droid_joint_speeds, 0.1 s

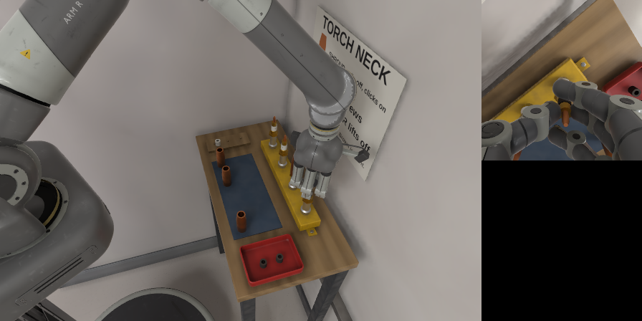R joints -11 54 -44 100 35 56 89, 580 -210 1002, -1 0 -100, -95 -32 1, 9, tips 0 -13 174, 30 -1 173, 0 19 178, -30 -5 173. Torso joints 937. Base. Camera 126 -442 1611, 47 50 -73, 71 -71 -3

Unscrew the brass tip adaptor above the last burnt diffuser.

[0.33, -0.22, 0.51, 0.00, -0.49, -0.32, -1.73, 1.00, 0.000, 0.000, 0.000, 0.000, 0.000, 0.000, 0.000, 0.000, 0.000, 0.000, 0.000, 0.000, 0.000, 0.001, 0.000, 0.01]
